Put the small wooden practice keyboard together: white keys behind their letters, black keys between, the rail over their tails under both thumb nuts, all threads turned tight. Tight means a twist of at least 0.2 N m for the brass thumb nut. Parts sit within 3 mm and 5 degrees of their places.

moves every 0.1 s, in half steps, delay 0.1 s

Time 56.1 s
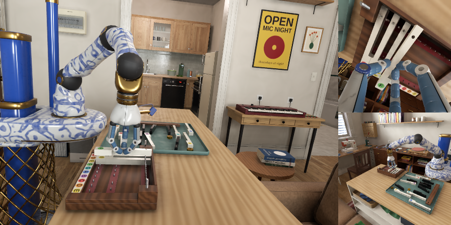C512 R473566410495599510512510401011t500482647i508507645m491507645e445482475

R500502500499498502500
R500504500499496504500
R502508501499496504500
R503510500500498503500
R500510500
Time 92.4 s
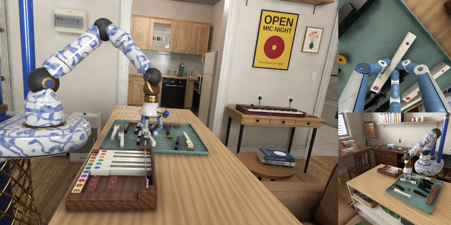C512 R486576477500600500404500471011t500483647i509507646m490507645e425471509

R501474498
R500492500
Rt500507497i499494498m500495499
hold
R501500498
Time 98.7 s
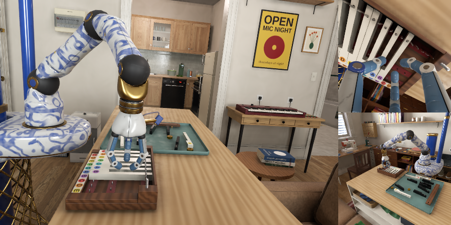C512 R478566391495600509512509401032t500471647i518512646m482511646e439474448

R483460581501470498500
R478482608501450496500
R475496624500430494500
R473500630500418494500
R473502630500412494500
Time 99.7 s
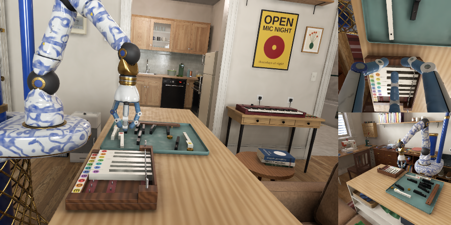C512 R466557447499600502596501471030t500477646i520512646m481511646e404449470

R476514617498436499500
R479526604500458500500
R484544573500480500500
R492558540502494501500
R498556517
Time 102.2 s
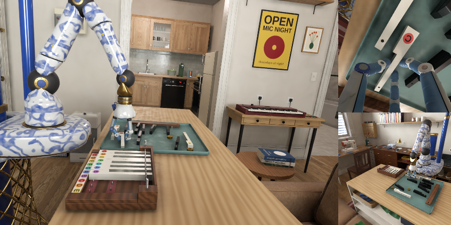C512 R459581476500600501598499519021t500482647i516509647m484509646e413453479

Rt500499500i500500499
R500504500i501500500m504497500
Ri501500500m504497500
Rm504497500
Rt500503499i498499499m502498499
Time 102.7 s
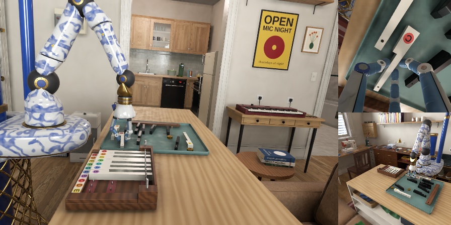C512 R459581476501600501598499519019t500481647i515509647m488508647e413453479

Rt500507497i493496497m505497496
R500502500i493496496m506496496
R500496500t500507497i494496497
R500490500i498497499m503495498
R500478500
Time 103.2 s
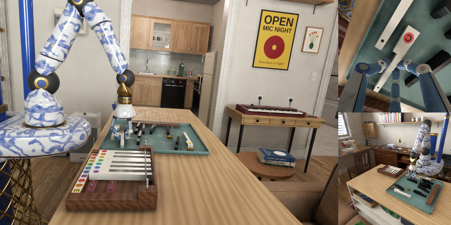C512 R459580476501600501598499519012t500482646i510507644m492507645e412452479

R501470498i497497499m503496498
R500462500
R500460500
R500474500
hold
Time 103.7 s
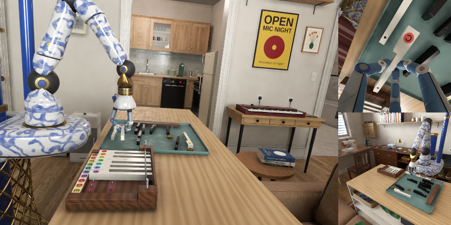C512 R459571476501600501598499519012t500482646i510508645m491507645e405449477

hold
hold
R501484498
R501462493
R503444469499496502500
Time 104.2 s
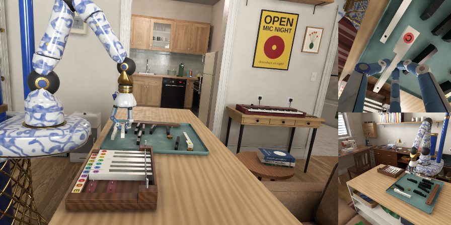C512 R459568475500600501598499519012t500482646i509508645m491507645e403449476

R510440440499488502500
R517462407499468502500
R521486381497446503500
R523500369498428506500
R523502366498418506500
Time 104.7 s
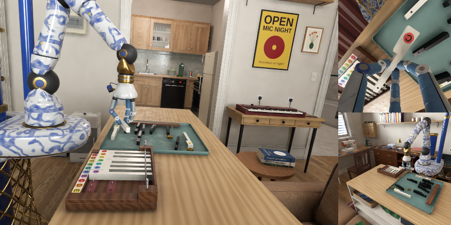C512 R463557454499600500589501546012t500482646i509508645m491507645e399447471

R521504365499414504500t500506498i498496498
R521504368499414504500
R521504365499414504500
R523504366499416504500
R522504368499422504500
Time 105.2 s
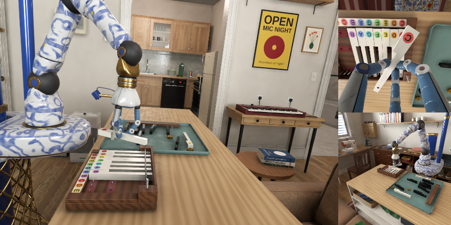C512 R469557419495600499531503595011t500482647i509507645m492507645e414453462

R522506371499430504500
R519520387497452503500
R515536412499474502500
R509544450
R505544476
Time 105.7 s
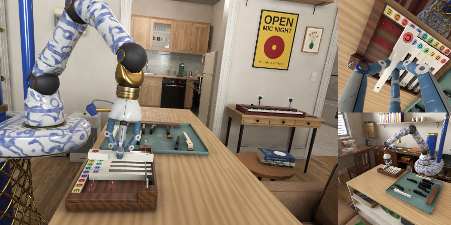C512 R474562391493600497487502599011t500482647i509507645m492507645e425463445

R501528493e510508501
R500514500
hold
hold
R500504500495500496500
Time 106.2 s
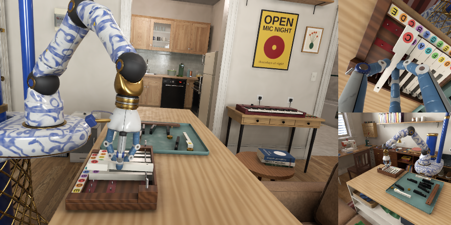C512 R474567389494600497487503599011t500482647i509507645m492507645e429467443

R500506500491502495500
R499508502
R500510500
R498512499
R498512499
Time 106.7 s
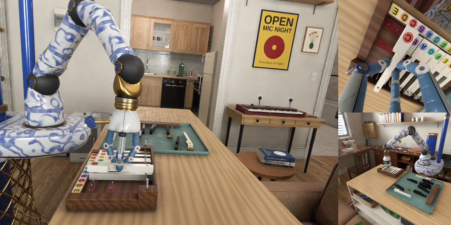C512 R474568389496600493488507599011t500482647i509507645m492507645e428466444

R500514500
R500514500
R500516500
R499516502500500497500
R499514502500500494500
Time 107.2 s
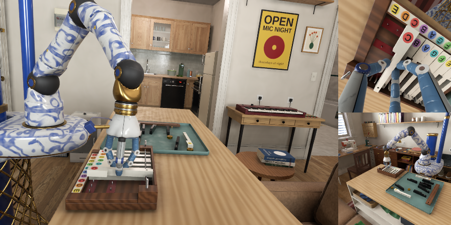C512 R474571389496600493488507599011t500482647i509507645m492507645e429467444

R497510500501500493500
hold
hold
hold
Rt500503499i499499499m501498499
Rt500501500i499500500m501500500
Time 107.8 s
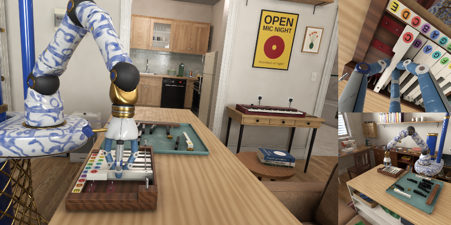C512 R474573389499600493488507599011t500482647i509507645m492507645e428466443

Rt500499500i501500500m499501500
Rt500498500i502501500m498501500
Rt500498499i503501500m497501500
Rt500498499
Rt500499500
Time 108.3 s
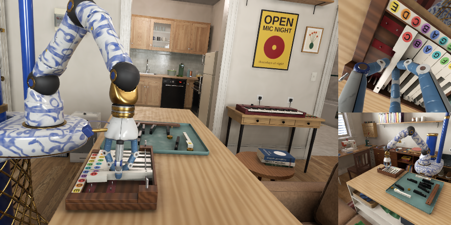C512 R474573389499600493488507599015t500479647i511508645m490508645e428466443

Rt500501500
Rt500501500
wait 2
R500486500t500497500i504502500m494503500
R500466500i506502501m493503501
R499448507t500498500m493502501
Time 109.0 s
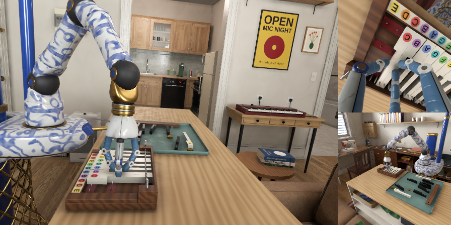C512 R474571389499600493488507599021t500478647i514510645m487510645e428466443

R495442522i504501501
R486448554500494500500m497500501
R477462588502484501500i502501501
R471482613503466503500
R468496626503450505500
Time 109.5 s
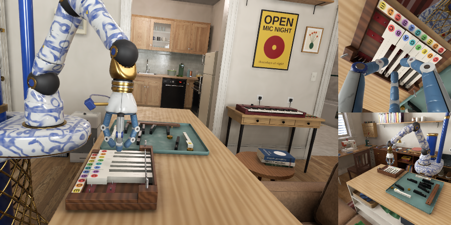C512 R470558403500600493480507598029t500477647i519511646m481511646e418457451

R466502632503440505500
R464504633505436504500
R466504632506434505500
R464504633506432505500
R466502634505432504500
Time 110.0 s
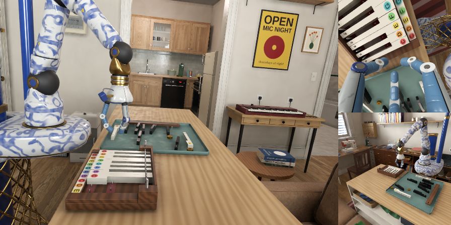C512 R461557437500600495431503573029t500477647i520511647m481511647e401448463

R466502632505432504500
R466504632505432504500
R467504633506434502500
R466502632506436502500
R466504632506438502500
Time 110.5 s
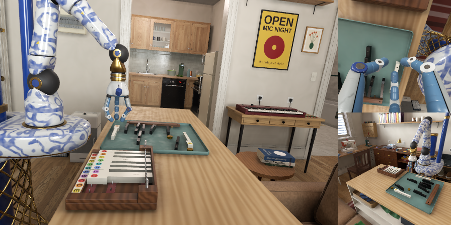C512 R452557472500600498402501521030t500477647i520511647m481511647e389446470

R467512627504454501500
R471524613504470501500
R479544582503484503500
R487560549
R493560523
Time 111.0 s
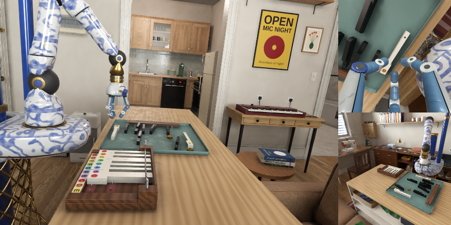C512 R444563499499600498401499490030t500477647i520511647m481511647e390446474

R498548509503500500500
R500528503
hold
hold
hold
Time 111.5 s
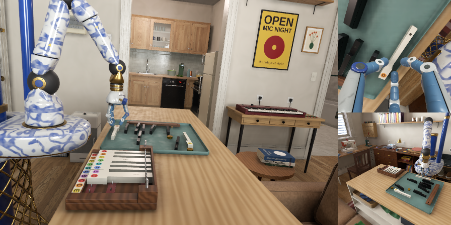C512 R444571501499600500401499490030t500477647i520511647m481511647e398448476

R496510502501500498500
R490518502
R493522502501502498500
R497524500
R500528500
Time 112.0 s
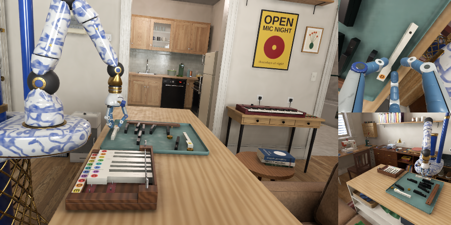C512 R442575501500600500400500491030t500477647i520511647m481511647e400448476

R500532500
R500526500
R500520500
hold
hold
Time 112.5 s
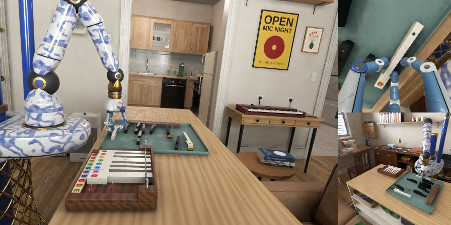C512 R442581501500600500400500491030t500477647i520511647m481511647e406450478

hold
Rt500505500i496497500m504498500
hold
Rt500505500i495497500m504498500
Rt500505500i495498500m505498500
Rt500501500i495497500m504497500
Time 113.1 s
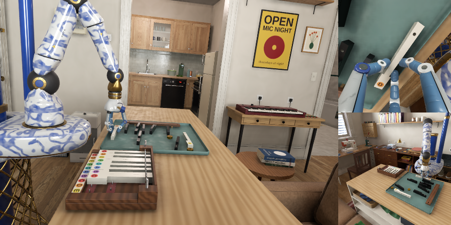C512 R443581501500600501400500491021t500481647i516509647m484509647e406450478

Ri500500499m505497500
Ri501500499m505496499
Rm506496499
Rm506496499
Rt500503499i499499500m502498499
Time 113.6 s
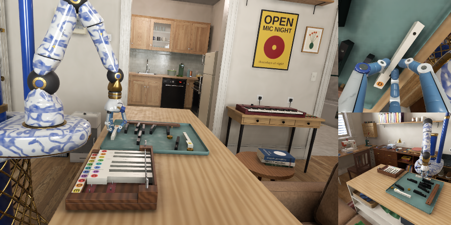C512 R442581501500600501400500491017t500481647i515509646m489507647e406450478

Rt500507497i494497497m505496496
Rt500508497i493496497m506495496
R500500500t500508497m506494496
R500494500i498497499
R500484500
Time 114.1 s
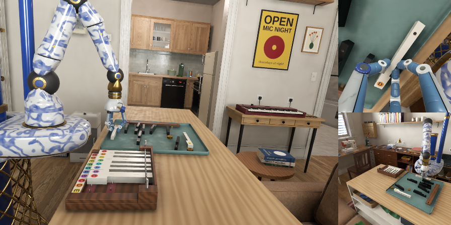C512 R443580501500600501400500491012t500482647i510508645m492507646e406450478

R500474500i497497498m506494496
R500466500
R500460500
R500466500
R500484500
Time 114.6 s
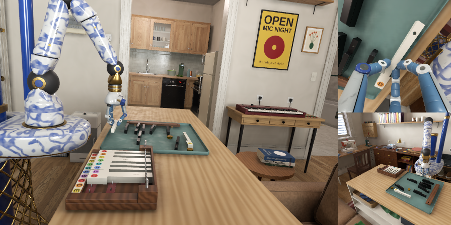C512 R442571501501600501400501491011t500482647i510508644m492507646e398447476

Ri498497499m504494497
hold
hold
R501484498
R504462493
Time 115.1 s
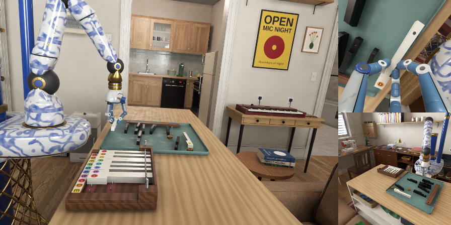C512 R442570501500600501400500491011t500482647i510507645m492507646e396447475

R507444467500506500500
R515440439500516500500
R523460412500546500500
R526486396500576503500
R527500399500596503500
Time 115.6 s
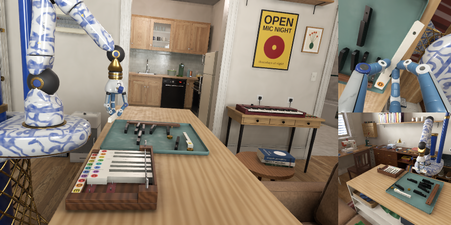C512 R446557487501600501401501514011t500482647i510507645m492507646e384445472

R523504409500604503500
R520504419500608503500
R518504423499608504500m503493497
R520504425499608504500
R520502425499606504500
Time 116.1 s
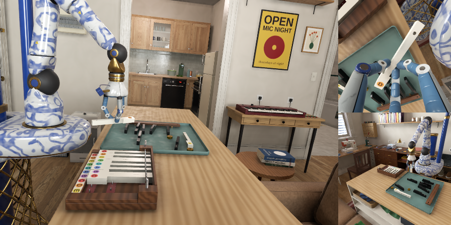C512 R452557464499600503454497589011t500482647i510507645m492507646e388446469

R519502426499606504500
R518502423499606504500t500507497m505495497
R518504423499606504500
R520504425498606506500
R519502426498608506500
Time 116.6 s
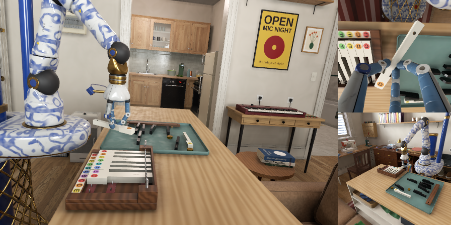C512 R457557446498600505539497592011t500482647i510507645m493507646e397447465

R519502426498606506500
R518502423498606506500
R520502425498606506500
R519502426496606507500
R517502425496606507500e547522488
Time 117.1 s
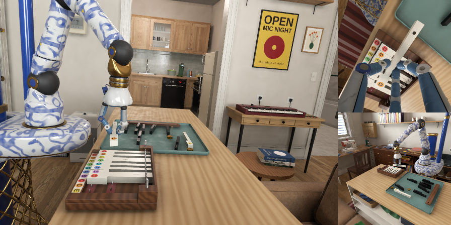C512 R463557425496600507599503510011t500482647i510507645m493507646e408451459

R518504423496606507500
R520502425496604507500
R518502423496606507500m503494497
R520502419496606507500
R524504407496602507500
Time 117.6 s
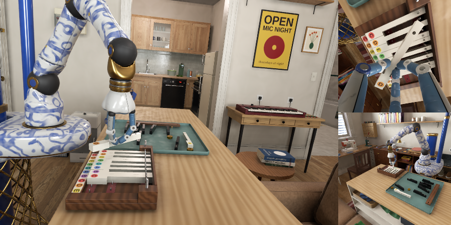C512 R468557404495599509563510423011t500482647i510507645m493507646e422458454

R526506396496590507500
R524520399498562506500
R518536418497532503500
R512544449
R505542478498502499500
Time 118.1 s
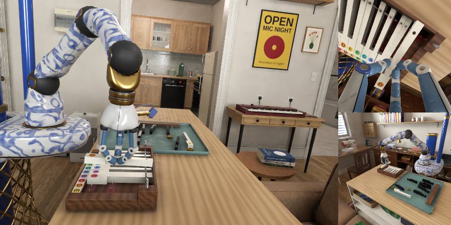C512 R474562381494599510510511401011t500482647i510507645m493507646e436474441

R502526494
hold
R500502500
hold
hold
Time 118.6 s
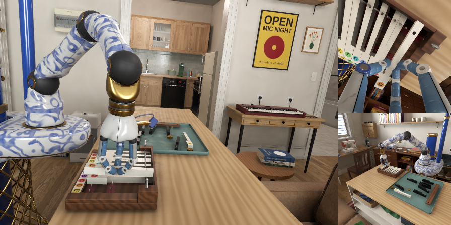C512 R474566379494599510510511401011t500482647i510507645m493507646e437478438

R500504500500500497500i497497498m502493497
R500508500498498496500
R500508500
R500508500i498497499m505495497
R500510500
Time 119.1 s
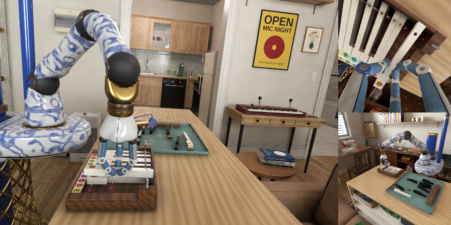C512 R475567379496600509511510401011t500482647i509507644m492507645e437477438

R500512500
R500514500
R500514500
R500514500
R500516500
